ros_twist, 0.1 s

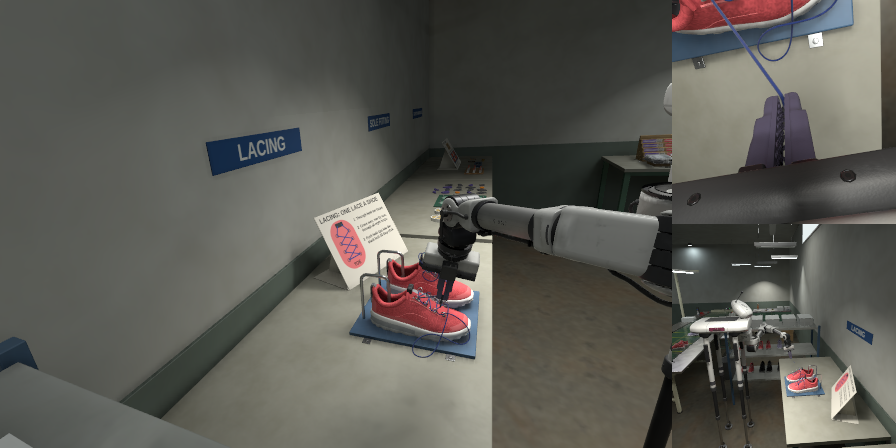R 640 17 214, 17 -19 -97, -98 -3 -17, 4. Base. Camera 564 745 639, 40 -86 -32, -92 -39 -9

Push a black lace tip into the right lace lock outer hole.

twist: {linear: {x: -0.139, y: 0.126, z: 0.115}, angular: {x: -0.30, y: -0.06, z: 0.03}}
gripper: {position: 0.000}
cmd_vel: {linear: {x: 0.000, y: 0.000}, angular: {z: 0.00}}
